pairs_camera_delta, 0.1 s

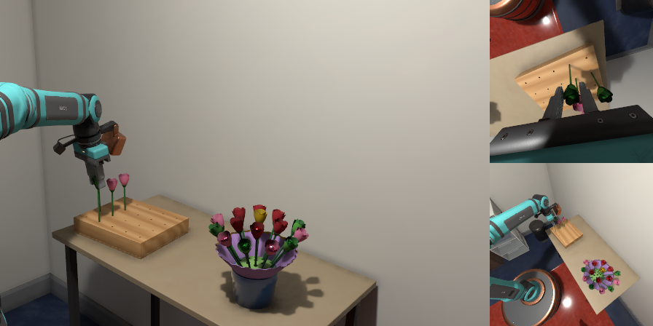R -428 55 1507, 5 90 44, -74 -26 62, 30. Base. Camera 735, 6 -95 -32

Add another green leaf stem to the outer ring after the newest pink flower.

position x=+10 y=-66 z=-25 rotation rx=-0.4 ry=+0.1 rz=-0.4 grip=-2 | base forward=+0 left=+0 turn_left=+0.0
